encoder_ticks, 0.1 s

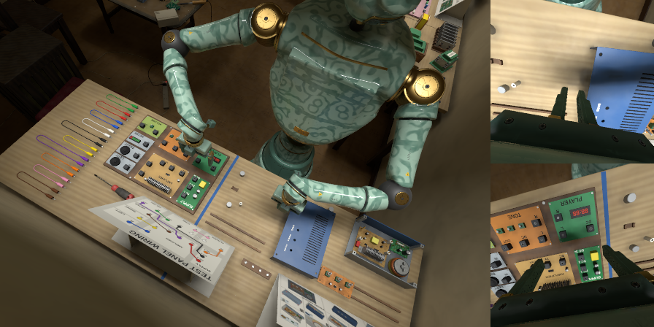R joints 56 62 -75 110 95 -93 76, 394 -313 130, 0 1 -100, 0 100 1, 110. L joints 59 22 -81 96 91 -107 102, 406 68 102, -1 0 -100, 6 100 0, 19. Torso joints 398. Base. Camera 767 -8 1034, -43 -13 -89, -46 88 10
2689,2756,1194,3302,3128,991,2908,110,2714,2300,1129,3138,3088,828,3211,19,398,0,0,2048

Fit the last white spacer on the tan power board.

2688,2756,1194,3301,3128,992,2907,110,2727,2194,1122,3038,3079,832,3215,19,398,0,0,2048
